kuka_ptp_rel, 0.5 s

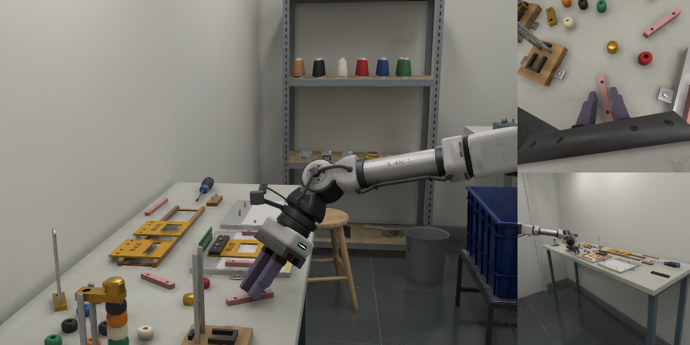R joints -80 88 104 73 123 53 -63, 755 545 23, 36 51 -78, 82 -58 0, 25. Torso joints 673. Base. Camera 271 1334 425, 50 -84 -21, -86 -51 -1

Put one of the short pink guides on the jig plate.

PTP_REL {A1 0.37, A2 -0.46, A3 0.15, A4 -0.92, A5 0.11, A6 -0.46, A7 0.30}
